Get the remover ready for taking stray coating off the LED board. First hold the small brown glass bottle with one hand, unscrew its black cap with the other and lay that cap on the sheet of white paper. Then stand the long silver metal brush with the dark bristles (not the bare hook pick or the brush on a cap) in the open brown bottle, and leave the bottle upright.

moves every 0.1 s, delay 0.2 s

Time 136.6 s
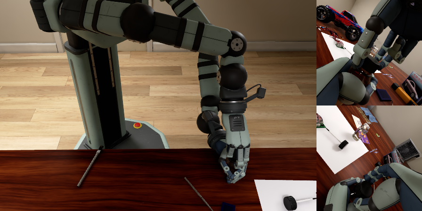C541 R548645368500600500505500400041t513513605i520566606m505567605r492534555e488575411 L545656359467510406406500534000t514463597i517459603m504466598r490463600e538614469

R497501502500509500500e510520526
R497499502499508500500e508515521
hold
hold
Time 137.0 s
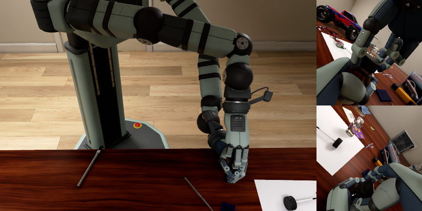C541 R548646368499600501491501400041t513513605i520566606m505567605r492534555e494582421 L545656359467510406406500534000t514463597i517459603m504466598r490463600e538614469

hold
hold
Rt500501500i500499500
Rt500504500i500495500m500496501
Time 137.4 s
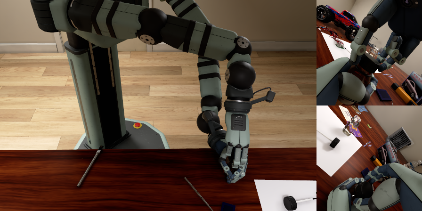C541 R548645368500600500487500401041t513513605i520566606m505567605r492534555e495583424 L545656359466510406406500534000t514463597i517459603m504466598r490463600e538614469

Rt500508500i500492500m500493501
Rt500510500i500490500m500490500
Rt500504500m500494500
Rt500498499i500494499m500494499
